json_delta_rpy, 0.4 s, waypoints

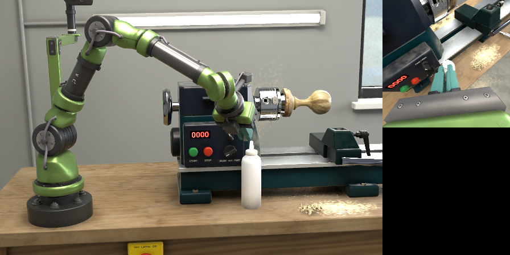R 491 -35 216, 38 65 -66, 86 -50 0, 9. Camera 274 -1305 509, 6 98 -21, 100 -7 -2

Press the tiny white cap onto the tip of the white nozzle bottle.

{"arm": {"position": {"x": 11.6, "y": 13.1, "z": 2.5}, "rotation": {"roll": 0.1, "pitch": -0.2, "yaw": 0.4}, "grip": 0.00}}
